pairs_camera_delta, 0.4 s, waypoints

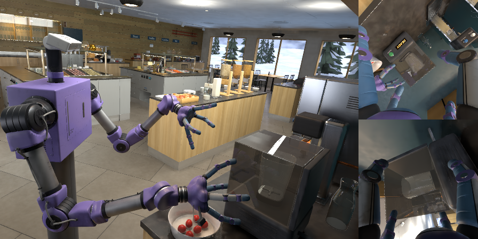R 207 270 878, 100 -3 8, -8 11 99, 195, tips 0 -110 179, 110 0 179, -1 111 178, -110 0 179. L 140 49 1248, 74 55 -40, 57 -19 80, 136, tips 0 78 179, 146 0 157, 0 -78 179, -143 0 160. Camera 700, 8 -95 -29

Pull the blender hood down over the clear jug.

R: position x=-57 y=-30 z=-20 rotation rx=-0.3 ry=+0.2 rz=+0.7 thumb thumb_x=+0 thumb_y=+0 thumb_z=+0 index index_x=+0 index_y=+0 index_z=+0 middle middle_x=+2 middle_y=-2 middle_z=+1 ring ring_x=+0 ring_y=+0 ring_z=+0 | L: position x=+0 y=+1 z=+0 rotation rx=-0.7 ry=+0.5 rz=+0.1 grip=+1 index index_x=-1 index_y=+0 index_z=+0 middle middle_x=+0 middle_y=-1 middle_z=+0 ring ring_x=-4 ring_y=+0 ring_z=-4
